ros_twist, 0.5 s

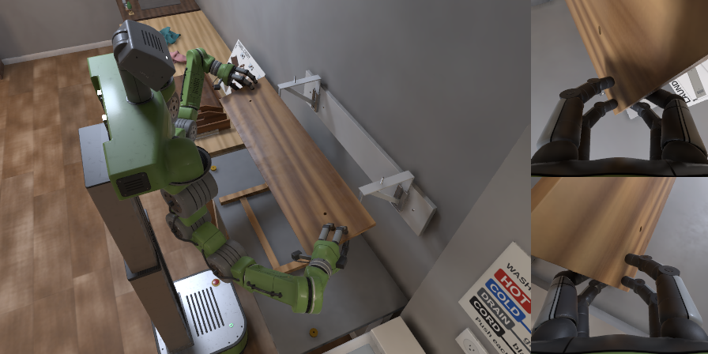R 438 -397 1274, 75 60 -29, 0 43 90, 17, tips 19 -18 144, 18 15 145, -18 10 144, -18 -20 147. L 477 360 1285, 70 -64 -30, 2 44 -90, 17, tips 19 18 144, 18 -15 145, -18 -10 144, -18 20 147. Base. Camera 18 -852 2144, 27 62 -74, 92 -39 0

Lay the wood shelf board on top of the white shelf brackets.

right_twist: {linear: {x: 0.169, y: 0.022, z: 0.140}, angular: {x: 0.00, y: 0.37, z: 0.00}}
right_gripper: {position: 0.002}
right_thumb: {thumb_x: 0.000, thumb_y: 0.000, thumb_z: 0.000}
right_index: {index_x: 0.000, index_y: 0.000, index_z: 0.000}
right_middle: {middle_x: 0.000, middle_y: 0.002, middle_z: 0.002}
right_ring: {ring_x: 0.000, ring_y: 0.002, ring_z: -0.002}
left_twist: {linear: {x: 0.172, y: 0.021, z: 0.124}, angular: {x: 0.00, y: 0.37, z: -0.01}}
left_gripper: {position: 0.002}
left_thumb: {thumb_x: 0.000, thumb_y: 0.002, thumb_z: 0.002}
left_index: {index_x: 0.000, index_y: 0.000, index_z: -0.002}
left_middle: {middle_x: 0.000, middle_y: -0.002, middle_z: 0.002}
left_ring: {ring_x: 0.000, ring_y: 0.000, ring_z: -0.002}
cmd_vel: {linear: {x: 0.000, y: 0.000}, angular: {z: 0.000}}
